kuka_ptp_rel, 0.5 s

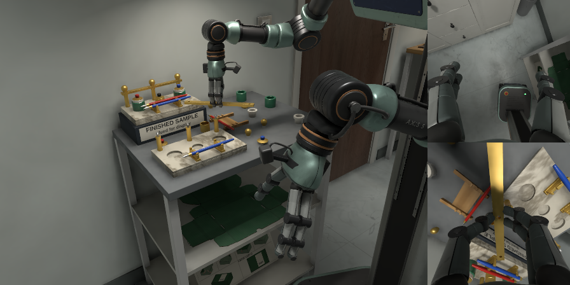R joints -1 38 104 39 -100 -56, 413 -401 127, 1 2 -100, 42 91 2, 12, tips 0 -15 145, 12 14 146, -12 14 146. L joints -13 1 125 1 -87 91, 431 240 142, 42 0 -91, 0 -100 0, 126, tips 0 75 145, 12 -74 147, -12 -74 147. Torso joints 882. Base. Camera 584 670 534, -12 -88 -46, -98 16 -6

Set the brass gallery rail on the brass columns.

R: PTP_REL {A1 17.39, A2 -17.25, A3 -17.30, A4 -17.69, A5 -3.78, A6 -43.78}
R: GRIP(0.0)
L: PTP_REL {A1 -0.18, A2 -0.15, A3 0.23, A4 -0.14, A5 0.00, A6 -0.09}
